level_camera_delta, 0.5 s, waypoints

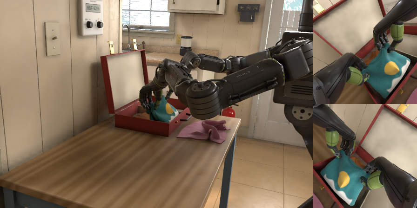R 46 350 1311, -9 98 -17, -100 -8 4, 7, tips 17 40 122, 21 62 125, 4 62 124, -13 58 122, -27 59 109. L 3 353 1205, 6 98 18, 73 8 -68, 6, tips 16 -39 123, 21 -60 125, 4 -60 125, -12 -55 122, -27 -57 110. Base. Camera 461, 1 27 96, 100 -4 0

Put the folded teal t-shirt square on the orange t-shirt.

R491511505501499503494t500515494i500489497m499495498r500500500l500500500 L491512506501500503494t500494498i500506498m500502499r500500500l500500500 B500500500
